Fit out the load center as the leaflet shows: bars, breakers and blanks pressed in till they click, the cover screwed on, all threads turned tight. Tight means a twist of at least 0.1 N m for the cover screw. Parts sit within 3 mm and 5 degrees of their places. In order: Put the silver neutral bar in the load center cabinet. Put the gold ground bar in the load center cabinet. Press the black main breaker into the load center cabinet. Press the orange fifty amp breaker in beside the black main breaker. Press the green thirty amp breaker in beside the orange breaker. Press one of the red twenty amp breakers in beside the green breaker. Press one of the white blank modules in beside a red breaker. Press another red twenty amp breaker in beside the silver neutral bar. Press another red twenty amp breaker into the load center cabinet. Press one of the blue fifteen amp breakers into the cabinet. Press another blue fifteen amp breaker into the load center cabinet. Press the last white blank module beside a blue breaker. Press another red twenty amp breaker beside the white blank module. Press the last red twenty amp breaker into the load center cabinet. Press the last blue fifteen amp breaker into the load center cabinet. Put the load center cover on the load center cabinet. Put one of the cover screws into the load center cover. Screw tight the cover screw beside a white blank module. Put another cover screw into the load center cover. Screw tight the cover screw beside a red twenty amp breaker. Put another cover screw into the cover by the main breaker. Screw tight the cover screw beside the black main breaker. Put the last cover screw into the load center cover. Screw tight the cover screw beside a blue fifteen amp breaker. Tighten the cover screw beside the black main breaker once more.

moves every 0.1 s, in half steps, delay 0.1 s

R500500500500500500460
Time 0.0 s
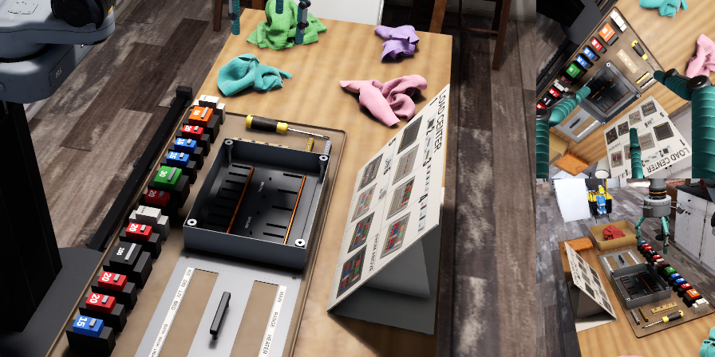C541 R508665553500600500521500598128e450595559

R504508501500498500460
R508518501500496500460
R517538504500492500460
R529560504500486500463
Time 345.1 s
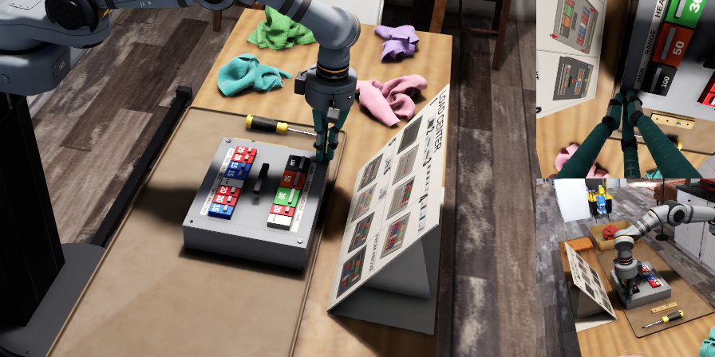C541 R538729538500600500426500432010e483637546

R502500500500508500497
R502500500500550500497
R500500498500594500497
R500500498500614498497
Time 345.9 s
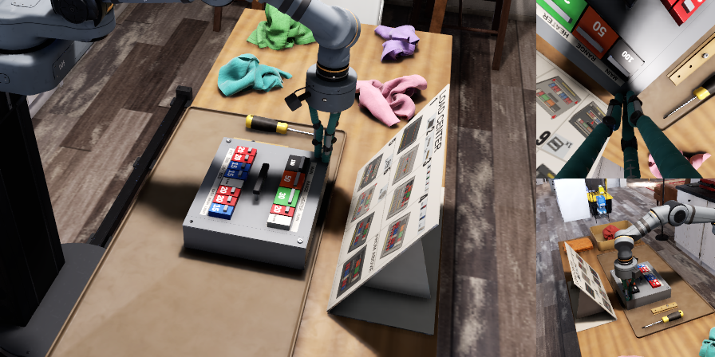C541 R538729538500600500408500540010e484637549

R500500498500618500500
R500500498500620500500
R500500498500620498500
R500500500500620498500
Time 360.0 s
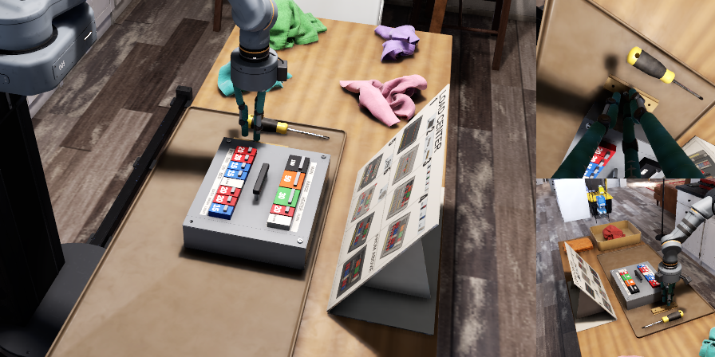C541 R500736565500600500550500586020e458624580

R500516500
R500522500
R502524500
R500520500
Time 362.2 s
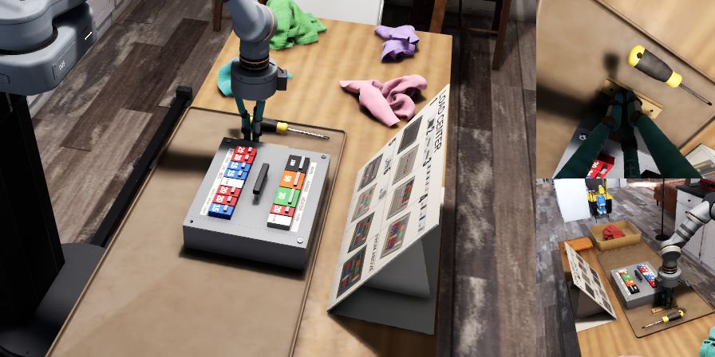C541 R500740565500600500550500587009e459626580

R493428483
R489426467
R484434458500498500500
R483452454500486500500
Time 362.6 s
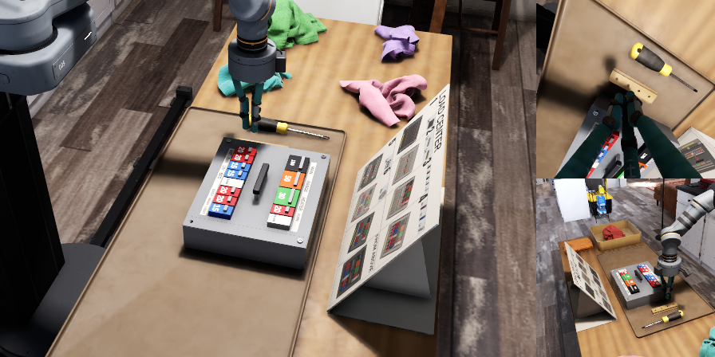C541 R499727561500600500550500587009e455618578

R483472454498468502500
R481482440498446502500
R475488425500434502500
R468494410500434502500e490498447
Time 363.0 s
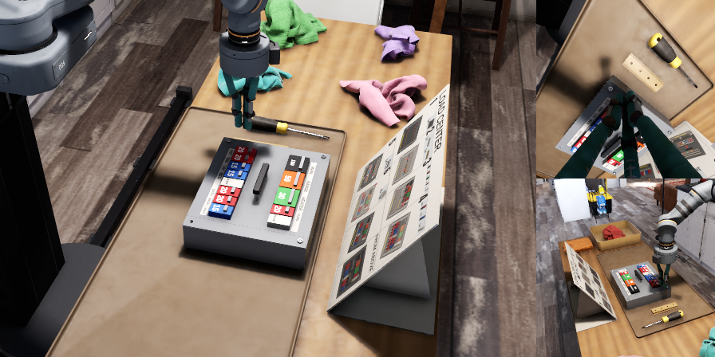C541 R494719548500600499522501598009e451612570

R465498402500438500500
R463500402500442500500
R465500402498444500500
R465500402498442500500
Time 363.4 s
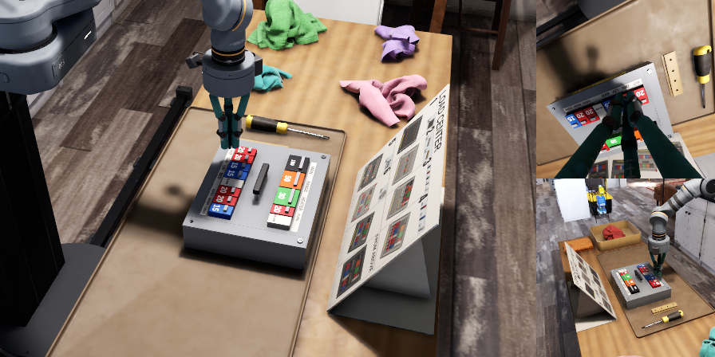C541 R488719529500600500481500598009e449612560

R465500402498442500500
R465500404498440502500
R468500406498438502500
R474502421500438500500e492514445
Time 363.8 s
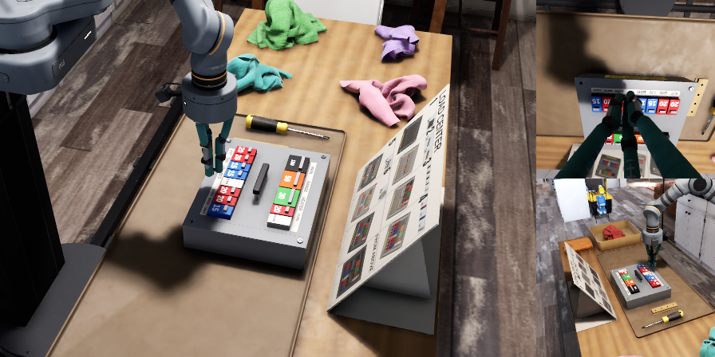C541 R480719508500600500441500581009e448613545

R479504440500442500500
R481506452498458500500
R483508456498474500500
R486514458
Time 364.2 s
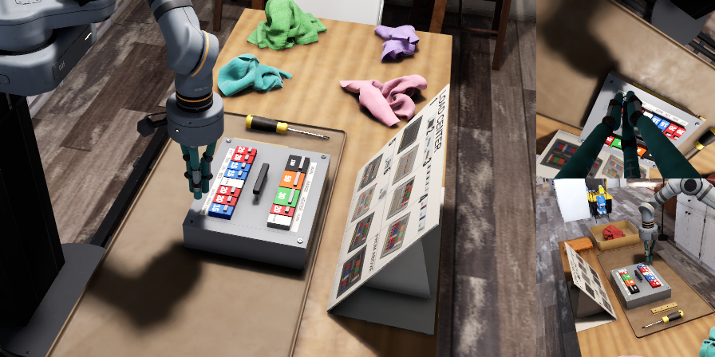C541 R475720492500600500413500549009e446616533

R488520461
R492520475500500498500
R497516490
R498508498
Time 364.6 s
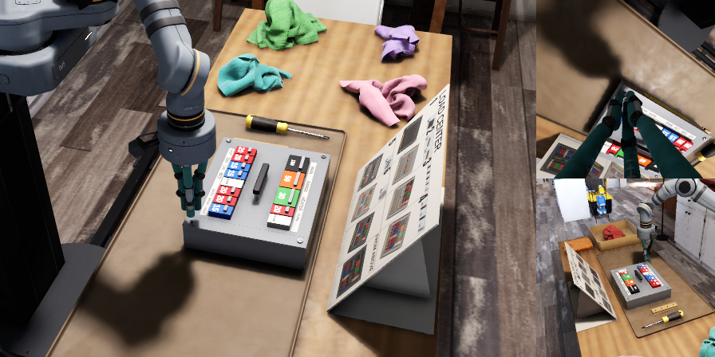C541 R473724485500600500412500547009e446619528

R500502500
hold
hold
hold
hold
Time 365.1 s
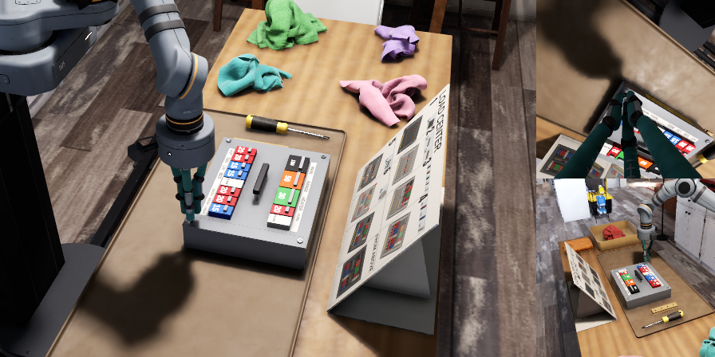C541 R473724485500600500412500547009e446619528

hold
R498504500
R498508500
R498508500500498502500
R500508500
R500506500500500500500
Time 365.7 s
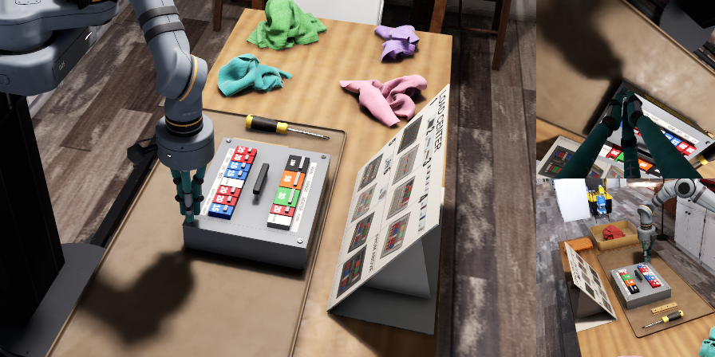C541 R472726485500600500411500546009e447620527

hold
hold
hold
hold
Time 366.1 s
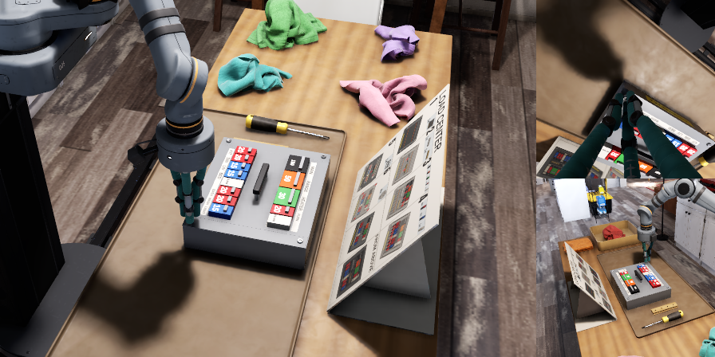C541 R472726485500600500411500546009e446620527

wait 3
R502502500
R502504500
R500506500
R500506500
R500508500
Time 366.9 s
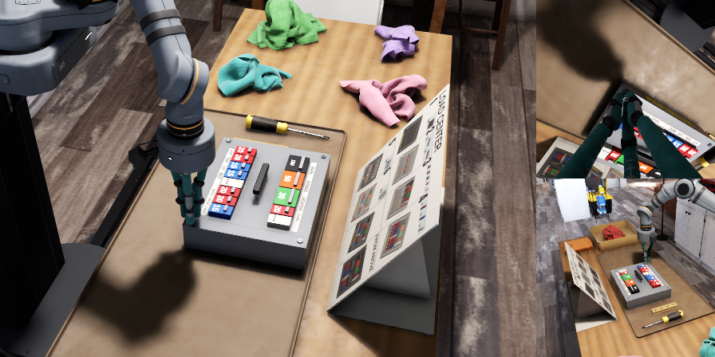C541 R472727485500600500411500546009e447620527

R500508500
R500508500
R500500500
hold
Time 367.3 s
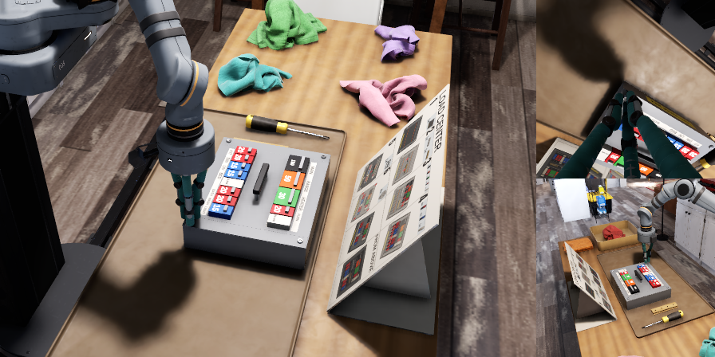C541 R472728485500600500411500546009e447621527

hold
hold
hold
hold
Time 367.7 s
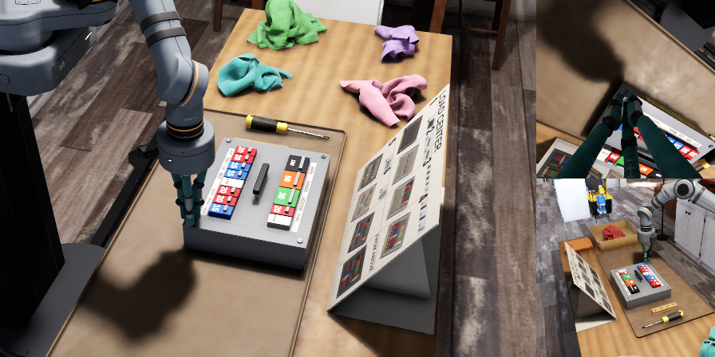C541 R472728485500600500411500546009e447621527

R500502500500516500500
R500504500500538500500
R500504500500568500500
R500504500502598500500
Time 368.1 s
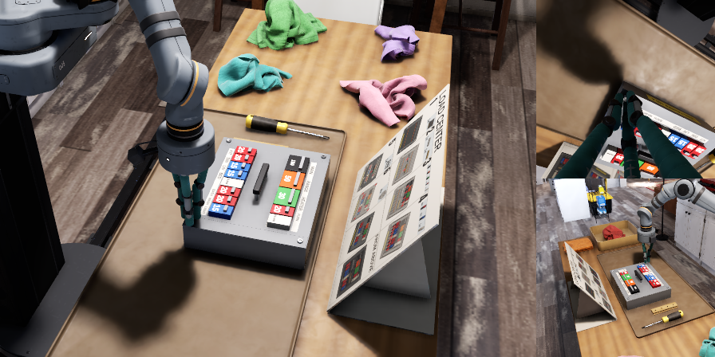C541 R472728485500600500418500557009e447621527

R498504500502612500500
R498504500500616500500
R498506500500616500500e497514507
R498506500500614500500
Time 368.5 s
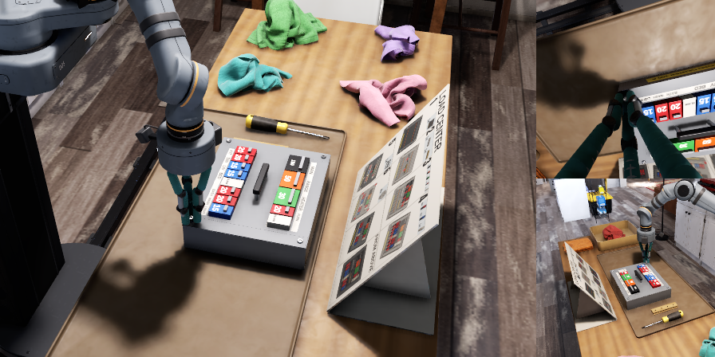C541 R472728485500600500483500598009e447622527

R498506500500614500500
R498504500500616500500
R496500499500616500500
R496500499500614500500
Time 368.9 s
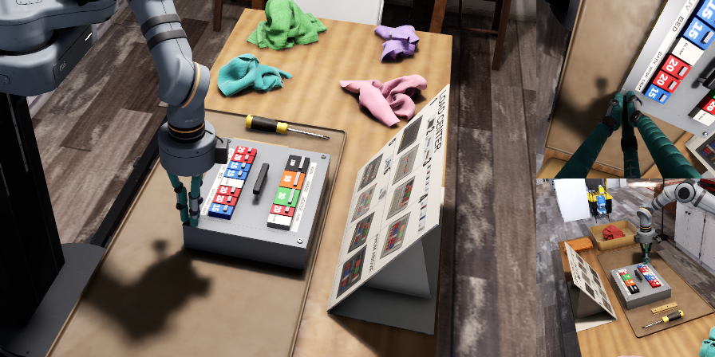C541 R473729485500600500571500570009e446625529

R496500499500614500500
R496500499500614500500
R496500499500616500500e494518511
R496500499500616500500
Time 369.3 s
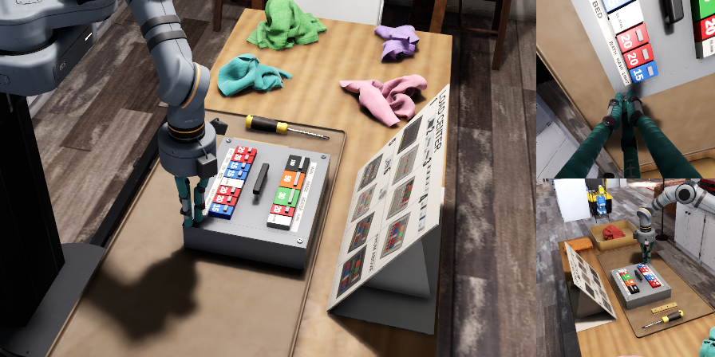C541 R473729485500600500600500504009e446626529

R496500499500616500500
R496500499500616500500
R496500499498614500500
R496500499498614500500
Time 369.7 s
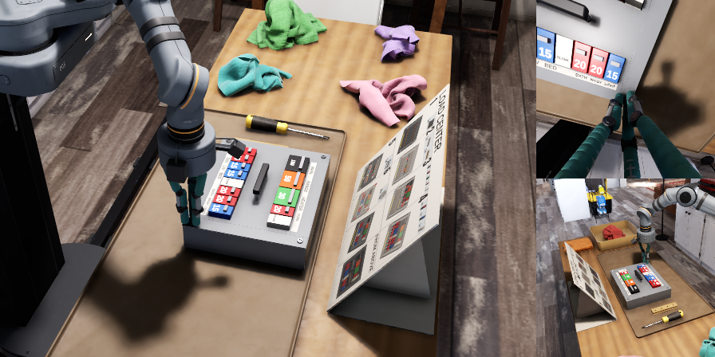C541 R473729485500600501559500419009e445629530

R496500499500614500500
R496500499500616500500
R496500499500614500500
R496500499500616500500
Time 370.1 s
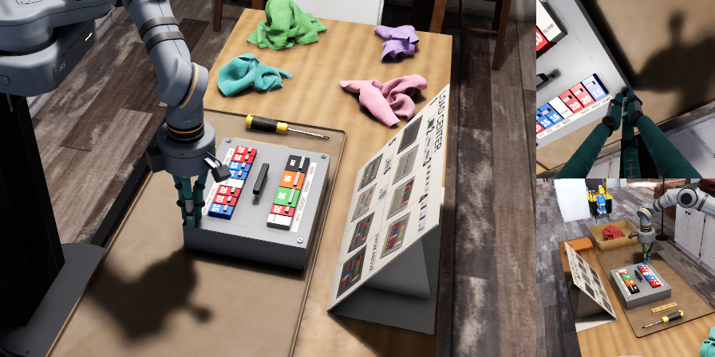C541 R473729485500600500489500401009e445630531

R496500499500616502500
R496500499500608502500
R496500499500568500500
hold
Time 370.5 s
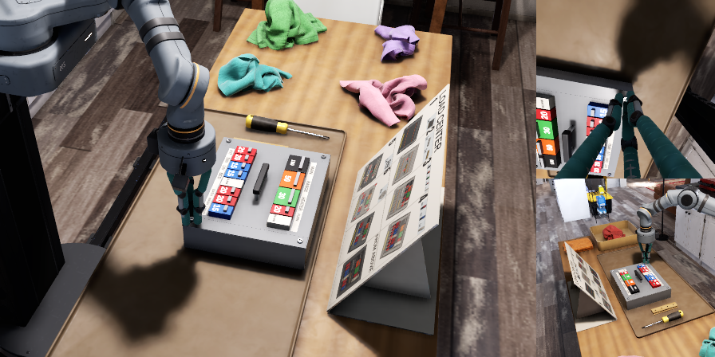C541 R473729485500600500415500447009e444632532

Re496520503
Re495518505
hold
hold
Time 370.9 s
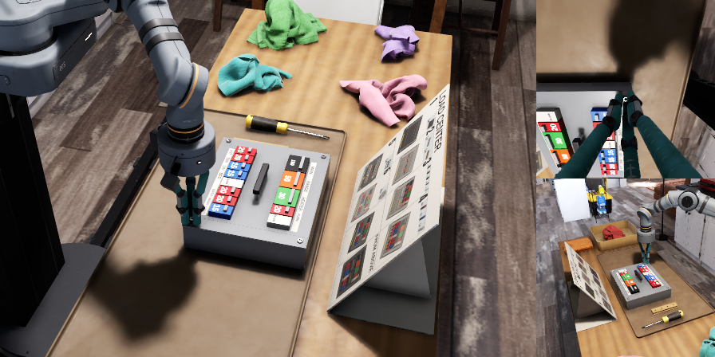C541 R473729485500600500413500451009e444634532

R500500500500500500500
hold
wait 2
R498500498500450502510
R496500499500400502506
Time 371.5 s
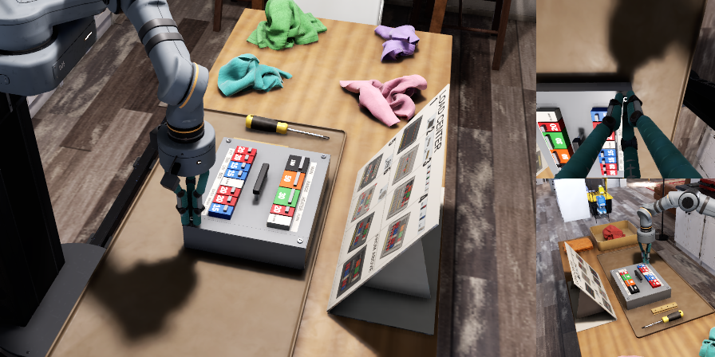C541 R473729485500600500415500447009e444634532

R496500499500382500500
R500498500500382500500
R500498502500382500500
R500498500500380500500e501492496
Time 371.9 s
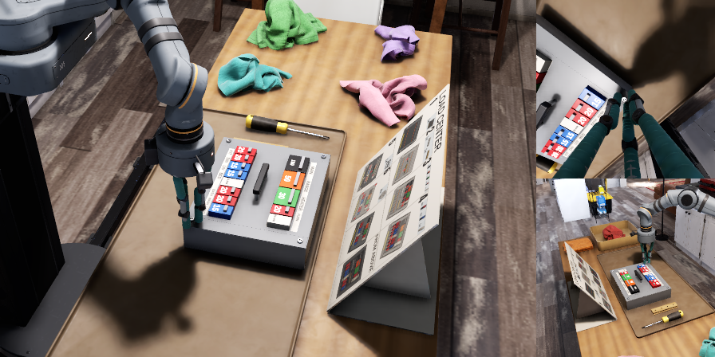C541 R472729485500600500475500403016e445632531

R500500498500378500500
R500500500500378500500
R500500502500380500500
R500498500500382500500e503494493
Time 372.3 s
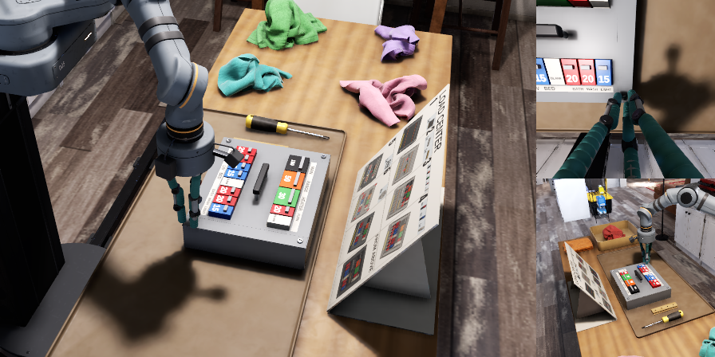C541 R472729485500600500569500428016e445628530

R500500500500380500500
R498500500500380500500
R500500500500382502500
R500500500500380502500
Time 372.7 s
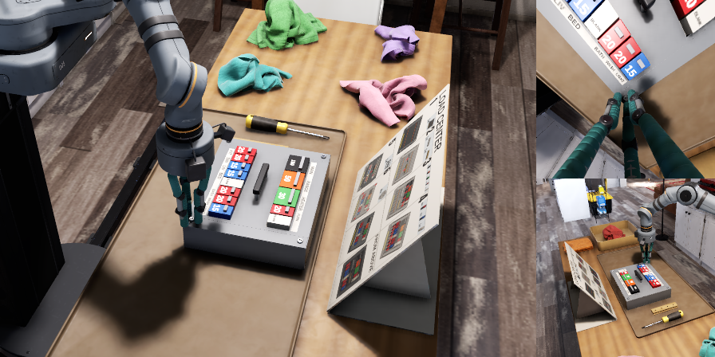C541 R472729485500600500600500497016e445627530

R500500500500382500500e501498496
R500500500502382500500
R500500500500382500500
R500500500500380500500
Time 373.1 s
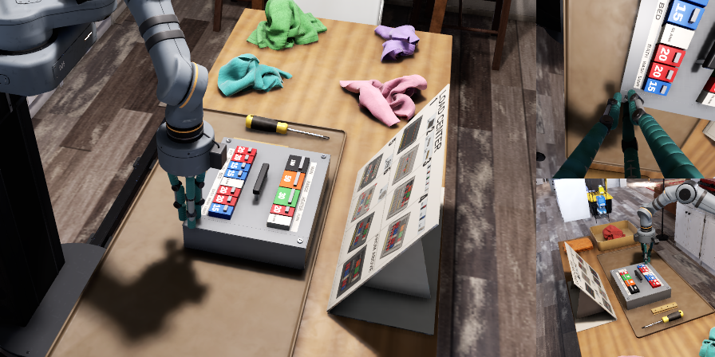C541 R472729485500600500556500583016e446625528

R500500500500380500500
R500500500500380502500
R500500500500380502500e505496493
R500502500500382500500
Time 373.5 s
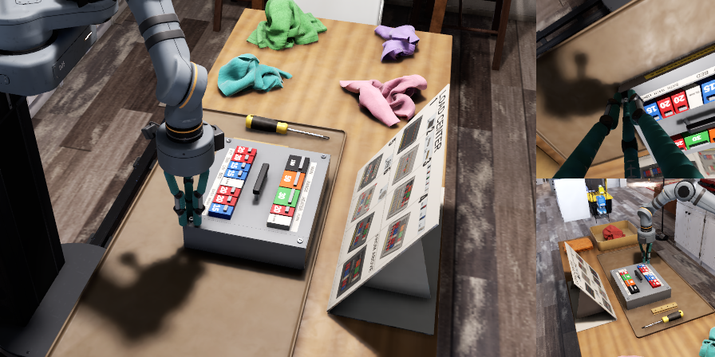C541 R472729485500600500470500595016e447623527

R500502500500380500500
R500500500500380500500
R500500500500382500500
R500500500500390500500e501498496
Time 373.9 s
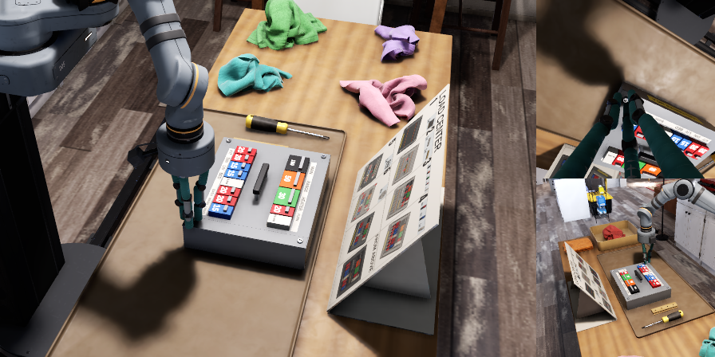C541 R472729485500600500406500535016e447620525

R500500500500430500500
hold
hold
hold
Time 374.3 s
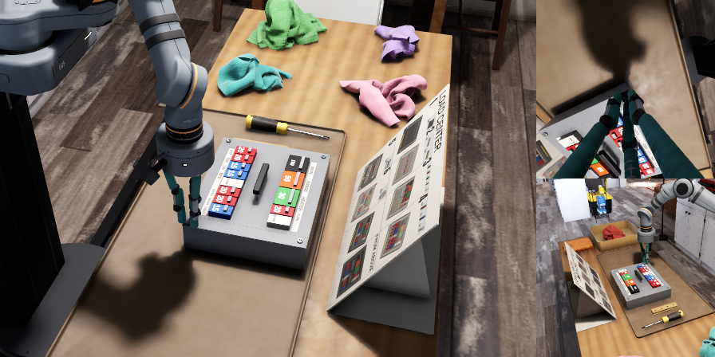C541 R472729485500600500400500494016e447620525

R500500500500500500492
hold
hold
hold
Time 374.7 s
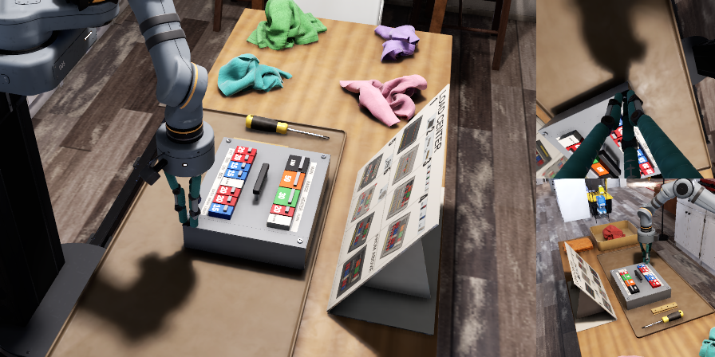C541 R472729485500600500400500494011e447620526

hold
hold
hold
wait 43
R498500498500528502500
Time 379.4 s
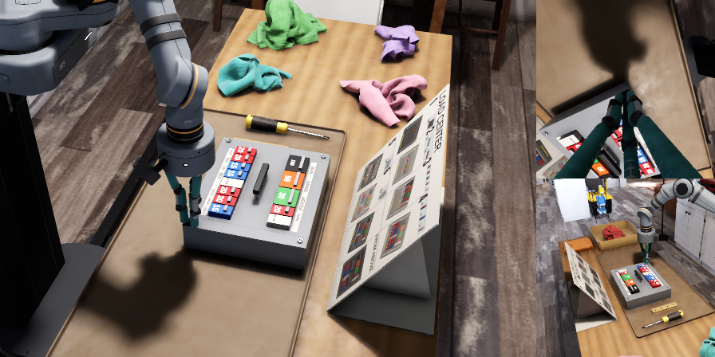C541 R473729485500600500400500494010e447620526

R498500498500574502500
R498500498500608500500
R498500498500620500500
R498500498500622500500
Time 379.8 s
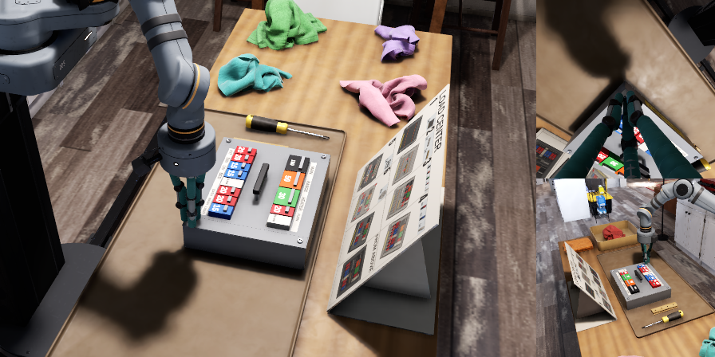C541 R473729485500600500408500539010e447621526

R498500498500622500500e495512509
R498500498500622500500
R496500499500620500500
R496500499500620500500
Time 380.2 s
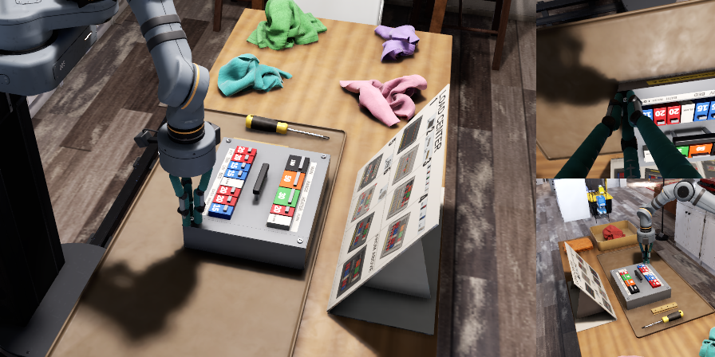C541 R473729485500600500485500599010e447624527

R496500499500620500500
R496500499500620500497e495516509
R496500499500622500497
R496500499500622500497
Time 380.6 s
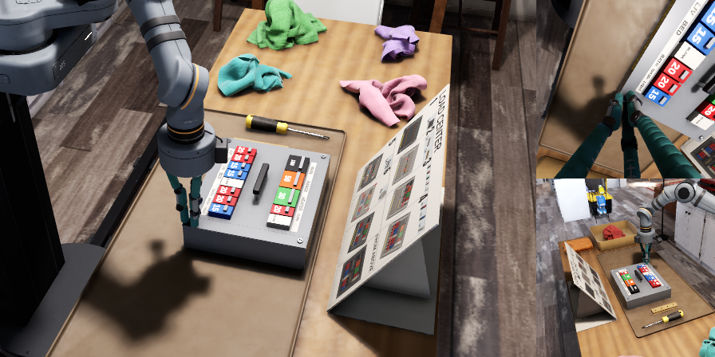C541 R473729485500600500568500573010e446626529

R496500499500620500497
R496500499500620500500
R496500499500620500500
R496500499500620502500
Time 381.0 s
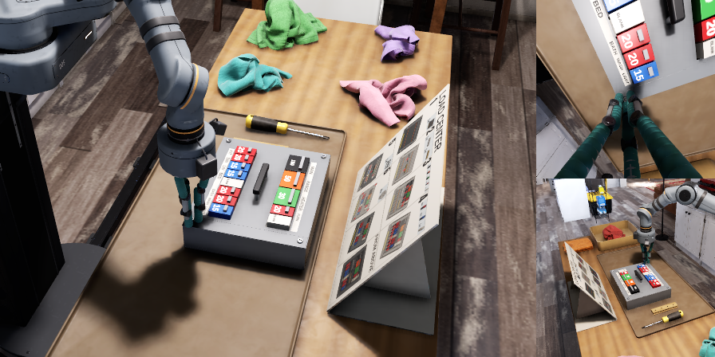C541 R473729485500600500600500504010e446627529

R496500499500620502500
R496500499500620500500e495516509
R496500499500620500500
R496500499500622500500
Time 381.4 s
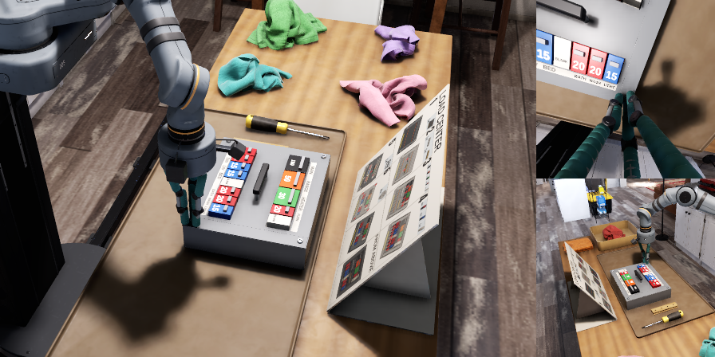C541 R473729485500600500557500418010e445630530

R496500499500622500500
R496500499500620500500
R496500499500620502500
R496500499500620502500
